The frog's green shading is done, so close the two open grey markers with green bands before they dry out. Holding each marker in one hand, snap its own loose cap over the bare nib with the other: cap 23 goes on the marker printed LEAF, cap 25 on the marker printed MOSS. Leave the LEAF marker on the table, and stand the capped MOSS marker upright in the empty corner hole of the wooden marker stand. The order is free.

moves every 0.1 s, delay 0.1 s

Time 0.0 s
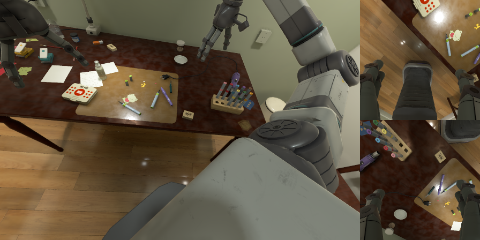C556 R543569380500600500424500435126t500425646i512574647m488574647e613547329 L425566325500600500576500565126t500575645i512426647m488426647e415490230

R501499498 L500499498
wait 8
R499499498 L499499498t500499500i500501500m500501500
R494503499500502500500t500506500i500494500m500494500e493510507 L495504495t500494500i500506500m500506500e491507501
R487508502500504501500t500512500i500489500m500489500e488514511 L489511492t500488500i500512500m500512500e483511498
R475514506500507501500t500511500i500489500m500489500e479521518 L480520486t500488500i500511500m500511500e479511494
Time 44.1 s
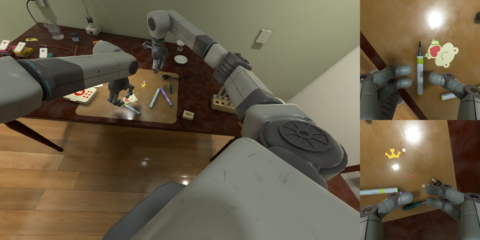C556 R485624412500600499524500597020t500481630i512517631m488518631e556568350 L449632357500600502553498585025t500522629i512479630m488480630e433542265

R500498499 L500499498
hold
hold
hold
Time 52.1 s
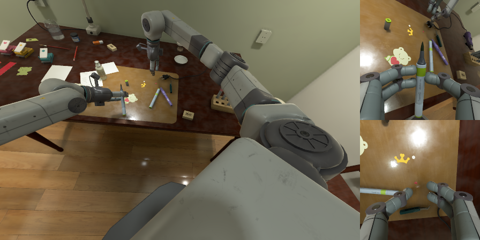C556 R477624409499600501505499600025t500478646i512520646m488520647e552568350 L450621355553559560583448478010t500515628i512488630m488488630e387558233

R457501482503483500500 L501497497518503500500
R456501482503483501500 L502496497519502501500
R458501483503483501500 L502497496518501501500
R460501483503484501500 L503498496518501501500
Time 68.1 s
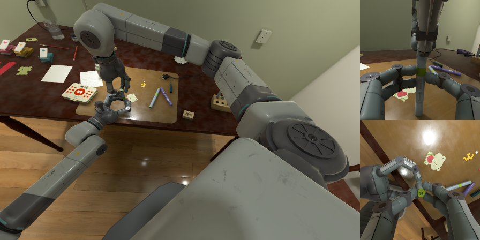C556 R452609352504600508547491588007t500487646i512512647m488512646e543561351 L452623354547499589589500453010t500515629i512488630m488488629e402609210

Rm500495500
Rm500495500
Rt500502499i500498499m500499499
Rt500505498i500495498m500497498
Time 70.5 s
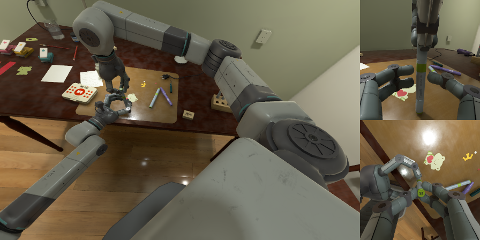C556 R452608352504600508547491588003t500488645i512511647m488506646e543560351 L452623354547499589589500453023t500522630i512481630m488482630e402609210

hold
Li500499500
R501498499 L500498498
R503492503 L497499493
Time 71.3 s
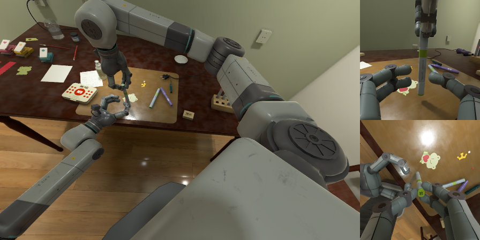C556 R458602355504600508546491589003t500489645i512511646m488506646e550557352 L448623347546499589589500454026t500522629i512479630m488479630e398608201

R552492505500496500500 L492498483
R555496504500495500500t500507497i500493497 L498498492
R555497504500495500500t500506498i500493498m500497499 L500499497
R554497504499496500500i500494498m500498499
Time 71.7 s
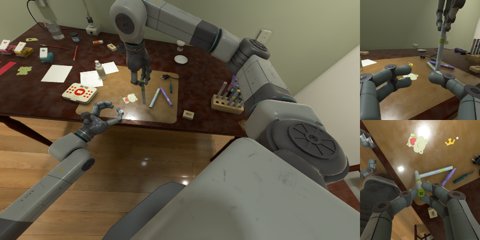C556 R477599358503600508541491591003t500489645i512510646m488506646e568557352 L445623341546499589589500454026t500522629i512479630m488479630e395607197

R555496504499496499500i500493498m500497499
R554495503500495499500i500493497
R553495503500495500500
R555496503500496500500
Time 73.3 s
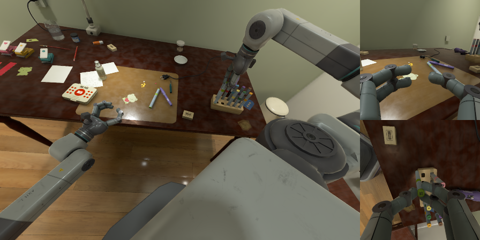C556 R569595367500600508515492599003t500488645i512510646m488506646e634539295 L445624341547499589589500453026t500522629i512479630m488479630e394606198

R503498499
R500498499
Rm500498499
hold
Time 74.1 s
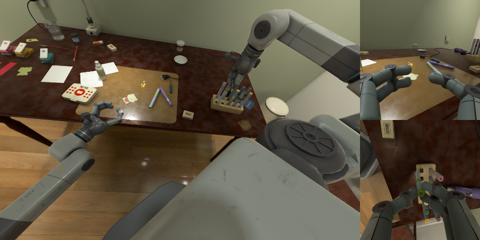C556 R572595368501600508514492599003t500488645i512510646m488507646e635539293 L444624341547499589589500453026t500522629i512479630m488479630e394606198

hold
R499499501
R499500505500499499500
R498502509501499498500
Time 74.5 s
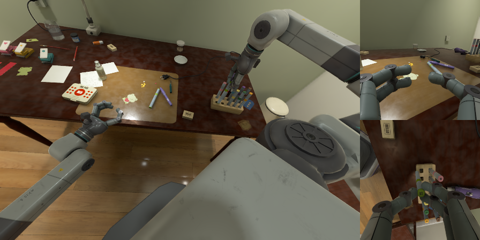C556 R572595368501600508514492599003t500488645i512510646m488507646e634539294 L444624341546499589589500454026t500522629i512479630m488479630e394606198

R498504510501500498500
R498504506
R499503502 L500498498
R500501499
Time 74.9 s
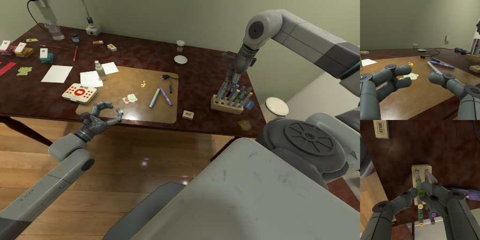C556 R571597372503600508513491599003t500488645i512510646m488507646e633539298 L444624341546499589589500454026t500522629i512479630m488479630e394606198

hold
hold
hold
R501499498
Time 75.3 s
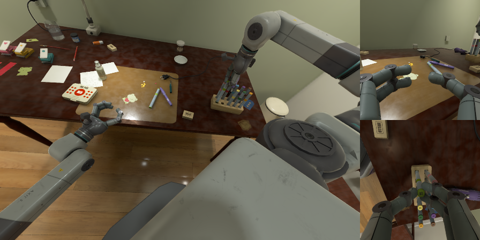C556 R571598372503600509514491599003t500488645i512510646m488507646e633539298 L444624341546499589589500454026t500522629i512479630m488479630e394606197

R501500497
R500503498
R500505498
hold
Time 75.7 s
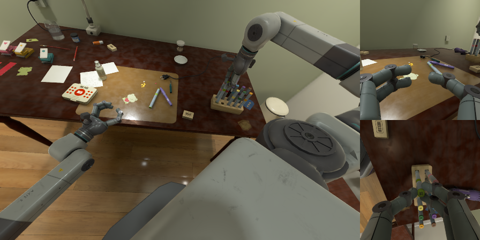C556 R571599372503600509514491599003t500488645i512510646m488507646e633539298 L444624341546499589589500454026t500522629i512479630m488479630e394606198

hold
R500498499
hold
R500499499
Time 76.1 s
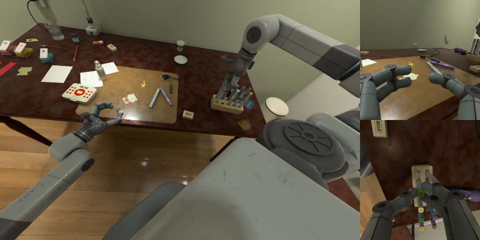C556 R571600372503600509514491599003t500488645i512510646m488507646e633539297 L444624341547499589589500453026t500522629i512479630m488479630e394606198

R500501499
R500504499
R500508498
R500511498
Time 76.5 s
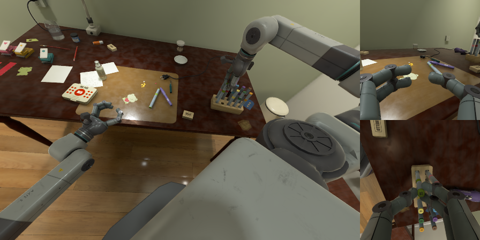C556 R571602372503600509514491599003t500488645i512510646m488507646e633539298 L444624341547499589589500453026t500522629i512479630m488479630e394606198

R500511498
R499508499
R500505499
R500502499
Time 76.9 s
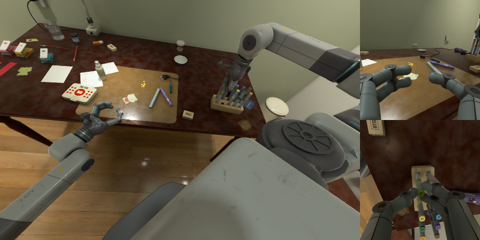C556 R571607372503600509513491599003t500488645i512510646m488507646e633539298 L444624341547499589589500453026t500522629i512479630m488479630e394606197

hold
hold
Rt500505498i500495498m500498500
Rt500502499i500498499m500499500
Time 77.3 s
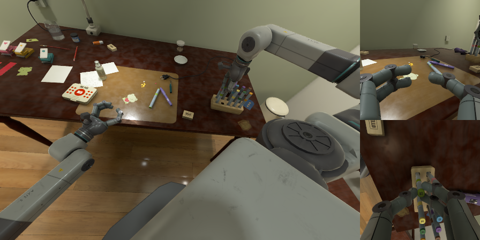C556 R571608372503600509514491599003t500488645i512510646m488507646e633539298 L444624341547499589589500453026t500522629i512479630m488479630e394606198

Rt500499500i500501500m500501500
Rt500498500i500501500
Rt500498500i500502500m500502500
Rt500498500i500502500m500503500
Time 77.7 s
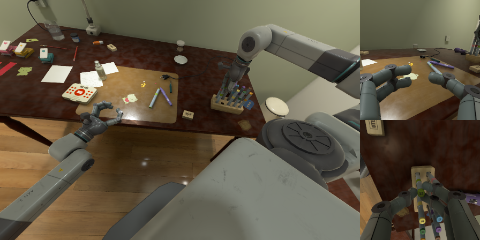C556 R571608372503600509514491599006t500487645i512512647m488507646e633539298 L444624341546499589589500454026t500522629i512479630m488479630e394606198

Rt500498500i500502500m500503500
Rt500499500i500502500
R500497498i500501500m500505500e499505503
R500491498m500504500
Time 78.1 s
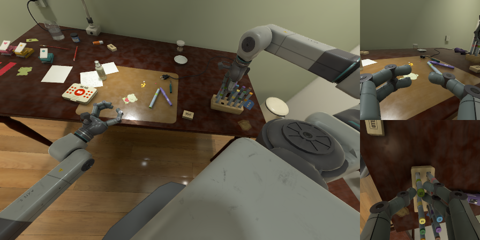C556 R571608372503600509514491599011t500485645i512514647m488510646e633539298 L444624341547499589589500454026t500522629i512479630m488479630e394606197

R500483499
R498471497
R496461495
R493457493
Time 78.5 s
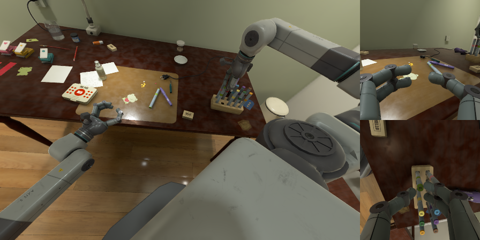C556 R571601372503600509514491599013t500485645i512514647m488514646e633539297 L444624341547499589589500453026t500522629i512479630m488479630e394606197

R492460492e497503508
R492468493
R495480495
R498490497
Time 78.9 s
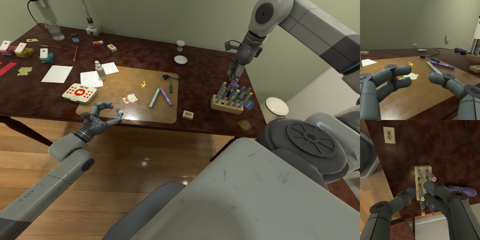C556 R568585369503600509514491599013t500485645i512514647m488514646e633540299 L444624341546499589589500454026t500522629i512479630m488479630e394606198

hold
hold
hold
hold
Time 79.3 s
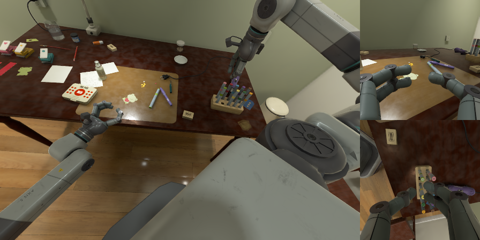C556 R567583369503600509514491599013t500485645i512514647m488514646e633540299 L444624341547499589589500453026t500522629i512479630m488479630e394606198

hold
hold
hold
hold
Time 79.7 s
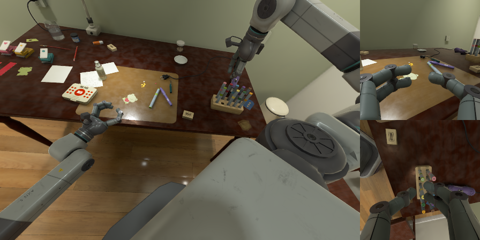C556 R567583369503600509514491599013t500485645i512514647m488514646e633540299 L444624341547499589589500453026t500522629i512479630m488479630e394606198

hold
hold
hold
hold
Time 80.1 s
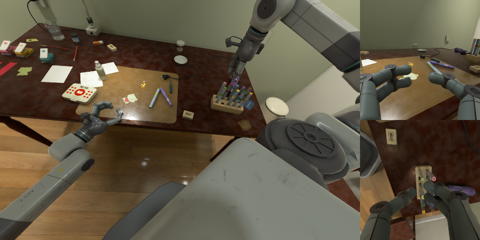C556 R567583369503600509514491599013t500485645i512514647m488514646e633540299 L444624341547499589589500453026t500522629i512479630m488479630e394606198

hold
hold
hold
hold
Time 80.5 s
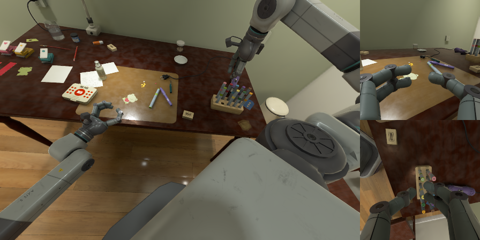C556 R567583369503600509514491599013t500485645i512514647m488514646e633540299 L444624341547499589589500454026t500522629i512479630m488479630e394606198

done
